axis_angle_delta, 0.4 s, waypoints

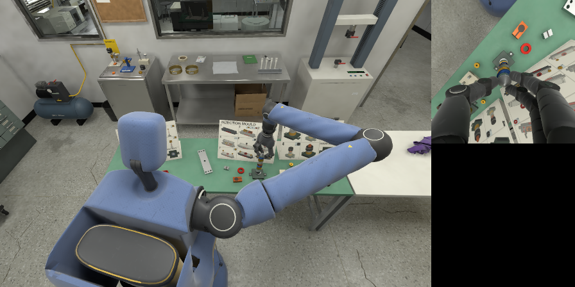R 635 -360 1017, 1 0 -100, 59 81 0, 16, tips 0 -20 176, 15 21 178, -15 16 177. Base. Camera -201 -302 2012, 64 19 -74, 25 -97 -3

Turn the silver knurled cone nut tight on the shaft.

position: -0.3 0.1 0.0; rotation: 0.01 -0.01 -1.00 46.0; gripper: 0.2; thumb: 0.0 0.5 -0.1; index: 0.0 -0.5 -0.2; middle: 0.0 -0.3 -0.1
base: 0.0 0.0 0.0
